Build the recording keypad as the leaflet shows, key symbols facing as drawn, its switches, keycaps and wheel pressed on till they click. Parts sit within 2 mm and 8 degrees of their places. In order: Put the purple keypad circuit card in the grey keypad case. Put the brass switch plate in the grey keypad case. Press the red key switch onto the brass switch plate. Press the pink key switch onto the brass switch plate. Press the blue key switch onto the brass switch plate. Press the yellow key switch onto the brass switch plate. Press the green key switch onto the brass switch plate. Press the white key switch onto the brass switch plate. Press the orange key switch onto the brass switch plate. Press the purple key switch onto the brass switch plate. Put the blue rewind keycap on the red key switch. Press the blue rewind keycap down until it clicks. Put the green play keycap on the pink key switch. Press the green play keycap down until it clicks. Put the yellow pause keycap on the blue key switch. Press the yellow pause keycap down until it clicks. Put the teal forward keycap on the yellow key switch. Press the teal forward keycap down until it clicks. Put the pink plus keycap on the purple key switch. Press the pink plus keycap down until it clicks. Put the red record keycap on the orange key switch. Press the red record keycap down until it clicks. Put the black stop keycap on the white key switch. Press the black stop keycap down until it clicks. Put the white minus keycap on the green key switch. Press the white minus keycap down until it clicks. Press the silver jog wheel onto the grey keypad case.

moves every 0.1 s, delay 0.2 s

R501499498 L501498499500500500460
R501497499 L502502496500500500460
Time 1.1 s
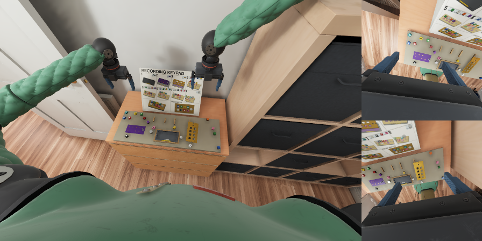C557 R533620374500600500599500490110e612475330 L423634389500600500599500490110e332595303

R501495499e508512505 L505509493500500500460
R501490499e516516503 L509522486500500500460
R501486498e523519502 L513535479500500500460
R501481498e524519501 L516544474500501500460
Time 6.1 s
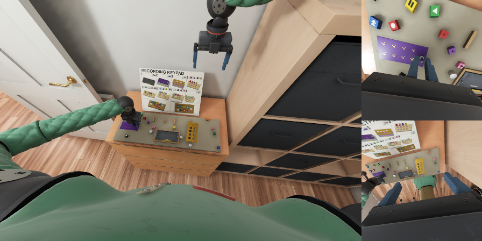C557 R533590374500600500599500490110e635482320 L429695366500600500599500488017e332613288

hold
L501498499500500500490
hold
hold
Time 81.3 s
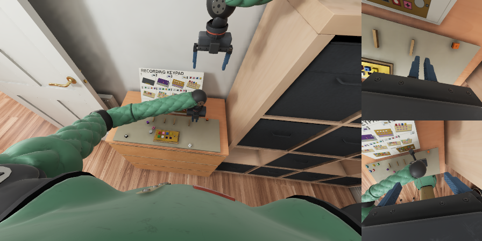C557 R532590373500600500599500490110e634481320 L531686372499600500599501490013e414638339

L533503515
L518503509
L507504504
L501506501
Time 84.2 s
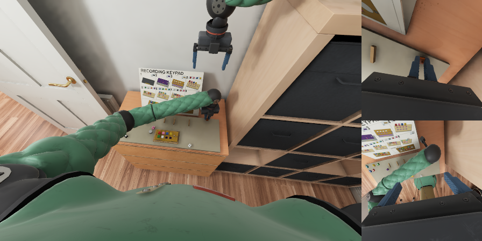C557 R532590373500600500599500490110e633481320 L548695379500600500600500507010e428643339

L498500499
hold
L498499499
L498493499
L497486499
L492479496
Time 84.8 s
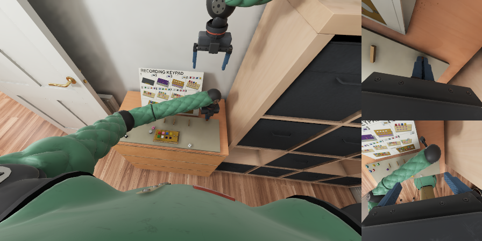C557 R532590373500600500599500490110e633481320 L548694379500600500600500507004e428643339

L483478491500501500500e485493504
L468478483500503500500e469493500
L455481476500504500500e456495494
L448486472500504500500e450497488
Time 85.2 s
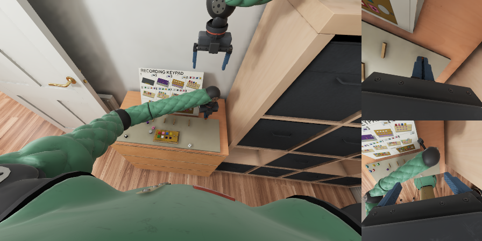C557 R532590373500600500599500490110e633481320 L541686375500600500600500505004e420640339

L446490471500504500500e449497486
L447494473499504500500e450495484
L448497473499504501500
L447499472499505501500
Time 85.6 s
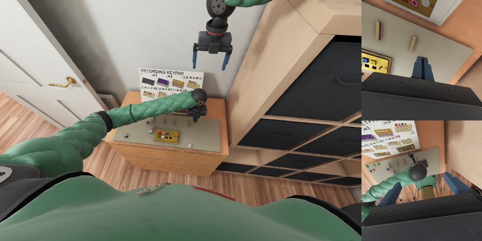C557 R532590373500600500599500490110e634481320 L520682365500600501600500500004e399639333

L448501472500505500500
L447503472500504500500
L449505473499504500500
L452507475499504501500e455485476
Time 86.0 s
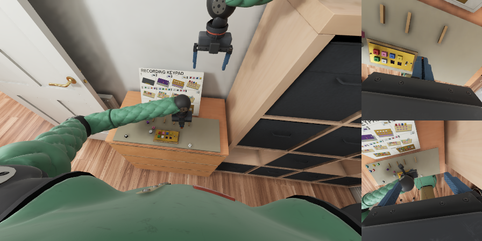C557 R532590373500600500599500490110e634481320 L499683354500600501600500493004e377636323

L458508478500503500500e461484479
L471507484500502500500
L482507489
L492508495500501501500
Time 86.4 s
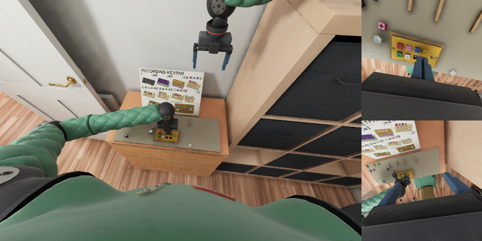C557 R532590374500600500599500490110e635481320 L482686346500600500599500489004e361629314

L498510497
L501508499
L501504499
L501501499
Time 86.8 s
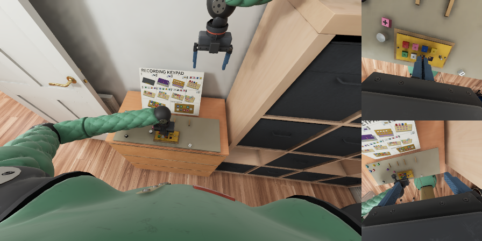C557 R532590374500600500599500490110e634482320 L480690344500600500599500488004e359630312

hold
hold
hold
hold
hold
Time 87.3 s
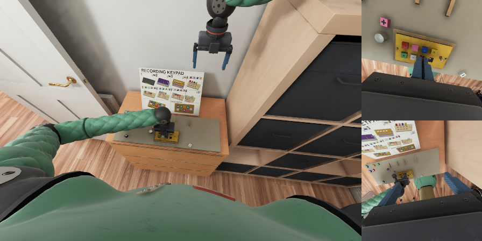C557 R532590374500600500599500490110e634481320 L480690344500600500599500488004e359630311

hold
L502498499
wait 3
L501500499
L501501498
L501502498
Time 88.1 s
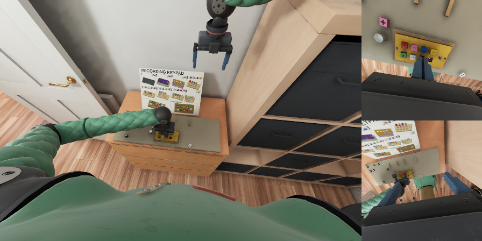C557 R532590374500600500599500490110e634481320 L480690344500600500599500488004e359630312

L501501499
L501502499
L501502499
hold
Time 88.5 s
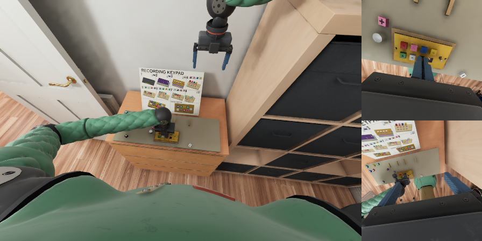C557 R532590374500600500599500490110e634481320 L480691344500600500599500488004e359631311

hold
hold
L500501499500499499500
L500503500
L500506500500500500500
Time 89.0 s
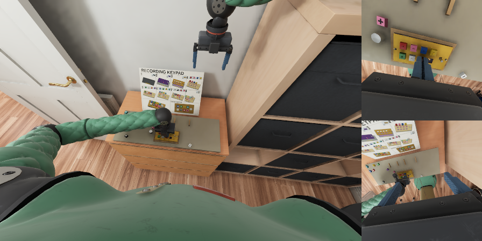C557 R532590374500600500599500490110e634481320 L480692344500600500599500488004e359631311

L501507499
L500508499
hold
L500507499
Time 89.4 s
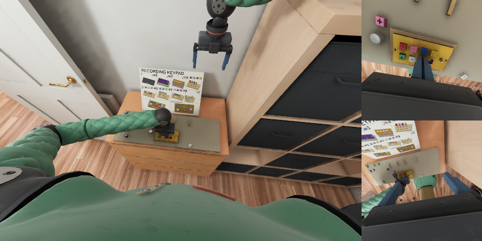C557 R532590374500600500599500490110e634482321 L480693345500600500599500488004e359631311

hold
L500506499500500500510
L500503499500500500506
L500500499500500500509
L500499499
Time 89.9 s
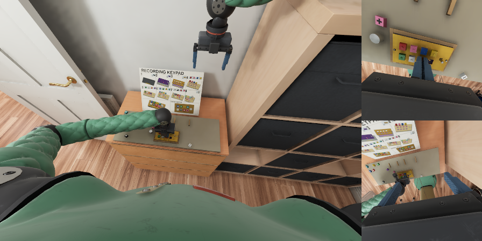C557 R532590374500600500599500490110e634482321 L480693345500600500599500488013e359631311

L500498499
L501494499
L500489500
L494487505500496500500
